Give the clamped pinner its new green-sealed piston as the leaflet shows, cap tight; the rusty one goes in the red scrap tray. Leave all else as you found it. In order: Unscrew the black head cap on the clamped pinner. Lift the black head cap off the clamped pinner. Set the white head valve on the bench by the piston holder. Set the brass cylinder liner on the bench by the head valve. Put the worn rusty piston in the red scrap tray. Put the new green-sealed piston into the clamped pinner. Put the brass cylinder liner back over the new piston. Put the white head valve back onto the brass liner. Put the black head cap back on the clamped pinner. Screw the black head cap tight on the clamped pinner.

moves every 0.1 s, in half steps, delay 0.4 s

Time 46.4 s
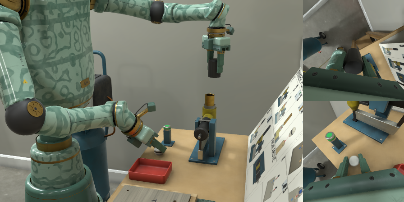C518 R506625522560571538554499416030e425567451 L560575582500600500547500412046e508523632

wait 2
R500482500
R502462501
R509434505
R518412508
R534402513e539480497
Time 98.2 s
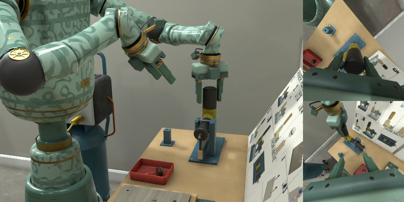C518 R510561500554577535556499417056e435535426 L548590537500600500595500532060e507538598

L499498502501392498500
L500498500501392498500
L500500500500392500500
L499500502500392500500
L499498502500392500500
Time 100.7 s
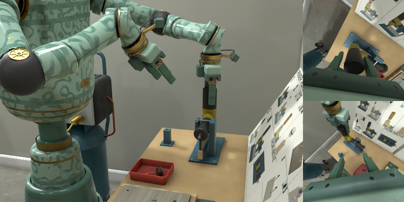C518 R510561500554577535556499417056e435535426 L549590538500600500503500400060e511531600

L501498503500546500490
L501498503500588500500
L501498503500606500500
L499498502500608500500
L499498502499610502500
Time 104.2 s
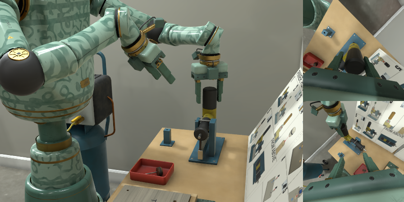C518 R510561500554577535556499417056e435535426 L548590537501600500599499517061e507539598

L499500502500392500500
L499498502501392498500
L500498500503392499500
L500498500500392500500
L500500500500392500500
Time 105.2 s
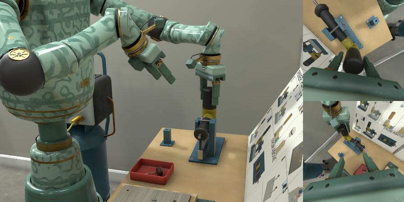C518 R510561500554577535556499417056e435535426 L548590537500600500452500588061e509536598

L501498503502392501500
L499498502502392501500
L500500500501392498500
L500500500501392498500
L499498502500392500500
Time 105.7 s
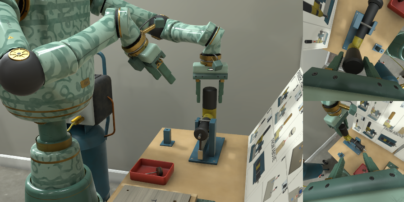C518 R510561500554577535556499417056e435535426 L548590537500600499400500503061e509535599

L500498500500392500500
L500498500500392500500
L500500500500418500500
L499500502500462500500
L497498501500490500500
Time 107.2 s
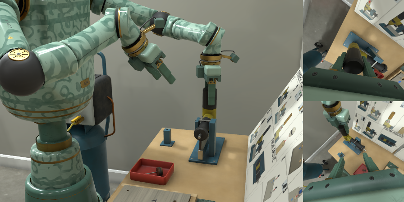C518 R510561500554577535556499417056e435535426 L548590537500600500503500400046e511532600

L499498502500610500500
L499498502499608502500
L499498502499608502500
L499498502499610502500
L497498501499608502500
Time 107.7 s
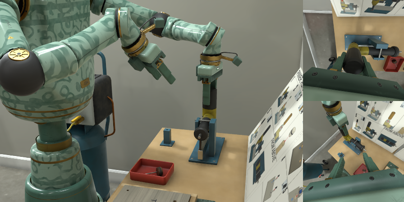C518 R510561500554577535556499417056e435535426 L548590537500600500442500419046e510533599

L496498502499606502500
L496498502499608502500
L496498502501608503500
L496498500501608503500
L495498501501608503500
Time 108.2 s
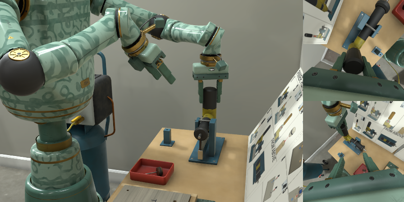C518 R510561500554577535556499417056e435535426 L549590537501600500400501510046e509535599

L495498501501608503500
L495498501501610503500
L495498501502610504500
L495498501502608504500
L495498501503608502500
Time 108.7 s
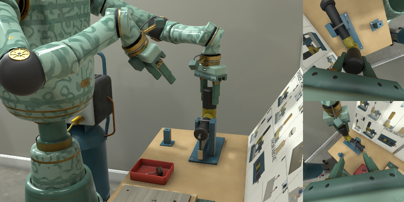C518 R510561500554577535556499417056e435535426 L549591537501600500457501590046e508537599

L495498501502608501500
L495498501502610501500
L494498499502612501500
L495498497502590501500
L495498497500546500500
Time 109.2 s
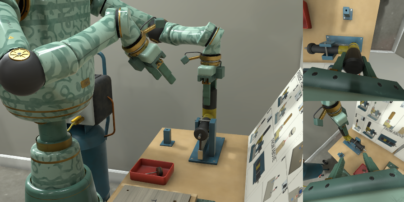C518 R510561500554577535556499417056e435535426 L549591537501600499556500583046e508538599

hold
hold
L496498495500508500533
hold
hold
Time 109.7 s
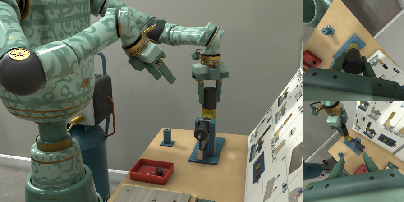C518 R510561500554577535556499417056e435535426 L548591538500600500598500521047e507539598

L497500501500502500500
L499498502
L499484502
L500468500
L500448500
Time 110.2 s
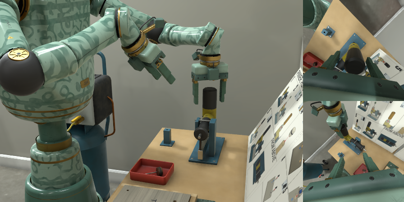C518 R510561500554577535556499417056e435535426 L548591537500600500599500517080e507539597

L498434503498500499500
L490430524497500489500
L480436551494500478500
L471452569491500472500
L468468579490500469500
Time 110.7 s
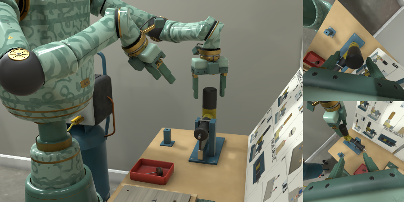C518 R510561500554577535556499417056e435535426 L548584537501600500599500517080e509536598

L466474582490500466500e463514615
L466474582490500466500e454510610
L468472583490500466500e445502609
L470474580491500467500
L473478563492500474500
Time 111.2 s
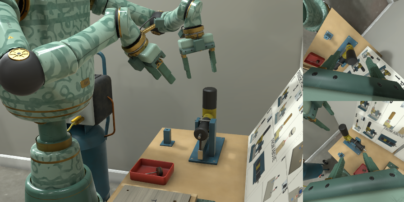C518 R510561500554577535556499417056e435535426 L542569551522597493596479517080e508533622

L479484543494500483500
L491492523
L499498506499500497500
L500500500
hold
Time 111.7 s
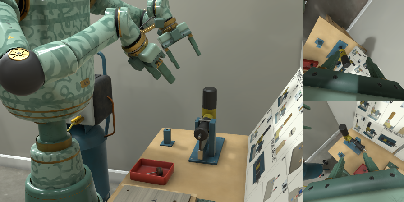C518 R510561500554577535556499417056e435535426 L534562572551585484586453521080e494533650

hold
hold
hold
hold
hold
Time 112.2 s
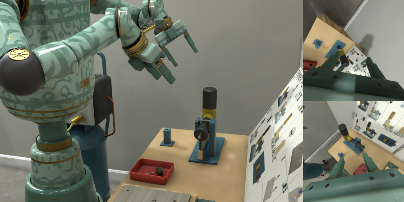C518 R510561500554577535556499417056e435535426 L533561575554582483584449521080e491532654

hold
hold
hold
hold
hold
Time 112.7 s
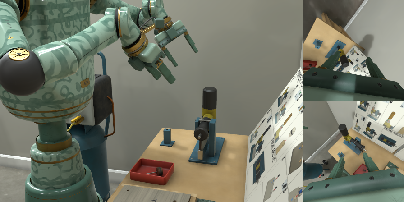C518 R510561500554577535556499417056e435535426 L533561575554582483584449521080e491532654

done
